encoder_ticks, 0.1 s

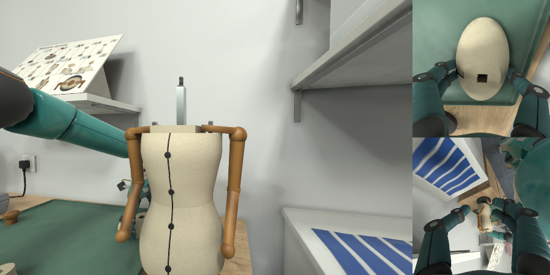R joints 145 137 -95 129 -46 100 66, 210 -350 1196, 24 45 -86, -87 50 2, 39, tips 0 -29 145, 12 27 147, -12 27 147. L joints 86 41 -103 43 -67 66 12, 601 306 820, 0 0 -100, 100 -4 0, 86, tips 0 54 146, 12 -49 147, -12 -49 146. Torso joints 487. Base. Head 10 2. Camera 197 16 1115, 98 18 -3, 18 -98 0
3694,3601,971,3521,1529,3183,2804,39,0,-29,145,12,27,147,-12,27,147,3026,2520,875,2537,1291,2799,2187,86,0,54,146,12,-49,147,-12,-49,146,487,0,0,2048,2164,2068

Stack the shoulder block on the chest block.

3694,3601,971,3521,1530,3183,2804,39,0,-29,145,12,28,147,-12,28,147,3025,2520,875,2537,1291,2798,2187,69,0,15,140,12,-19,142,-12,-18,142,487,0,0,2048,2162,2068
